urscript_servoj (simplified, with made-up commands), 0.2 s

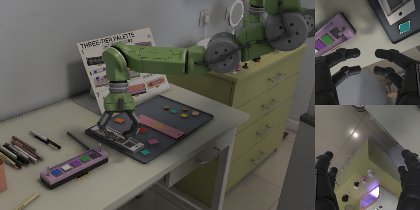R joints 10 -36 92 53 126 141 62, 436 -259 243, 0 0 -100, 60 80 0, 126, tips 18 -74 147, 18 74 147, -18 74 147, -18 -74 147. L joints 41 -24 72 38 24 -114 63, 312 477 93, -24 11 -97, -40 -91 -1, 24, tips 18 20 131, 18 -20 131, -18 -19 131, -18 20 130. Torso joints 792. Base. Camera -502 1012 695, 69 -57 -44, -61 -79 6
right: servoj([0.1752, -0.6325, 1.6073, 0.9331, 2.1930, 2.4570, 1.0899])
right: rq_move(0)
right: set_thumb([0.018, -0.074, 0.147])
right: set_index([0.018, 0.074, 0.147])
right: set_middle([-0.018, 0.074, 0.147])
right: set_ring([-0.018, -0.074, 0.147])
left: servoj([0.7147, -0.4174, 1.2617, 0.6686, 0.4119, -1.9812, 1.0940])
left: rq_move(206)
left: set_thumb([0.018, 0.020, 0.131])
left: set_index([0.018, -0.020, 0.131])
left: set_middle([-0.018, -0.019, 0.131])
left: set_ring([-0.018, 0.020, 0.130])
set_torso([0.792])
set_base([0.000, 0.000, 0.0000])

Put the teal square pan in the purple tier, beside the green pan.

left: servoj([0.6930, -0.4790, 1.3220, 0.6536, 0.4570, -2.0212, 1.3013])
left: set_middle([-0.018, -0.019, 0.130])
left: set_ring([-0.018, 0.019, 0.130])
set_base([0.000, 0.000, -0.0001])
